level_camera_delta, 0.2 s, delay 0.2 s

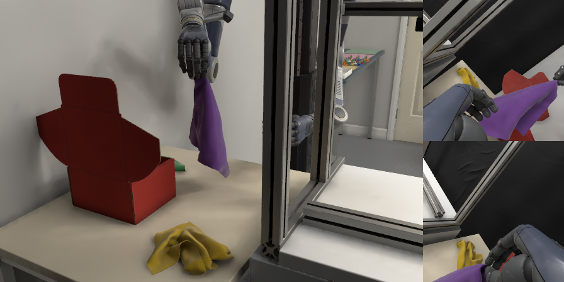R -32 212 1100, 2 95 -31, 7 -31 -95, 0, tips 15 41 122, 20 55 125, 4 56 124, -12 52 122, -28 54 109. L 151 380 1174, -100 0 9, 9 0 100, 49, tips 14 -15 124, 21 -79 125, 4 -79 126, -12 -80 122, -28 -81 110. Base. Camera 549, -1 34 94, 100 3 0

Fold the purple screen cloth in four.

R500500497499519494500t501505498i500496498m500499500r500500500l500500500 L500500500500500500501t500499500m500500500r500500500l500501500 B500500500
